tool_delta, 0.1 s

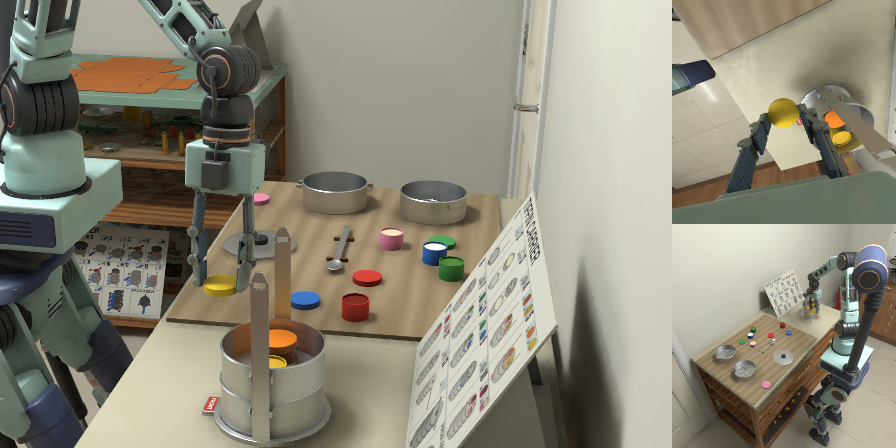R -150 549 1230, -5 99 -13, 97 1 -25, 50. Base. Camera 1552, 1 36 93, 100 -2 0

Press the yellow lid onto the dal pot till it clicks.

R448494501499500495491 B500500500
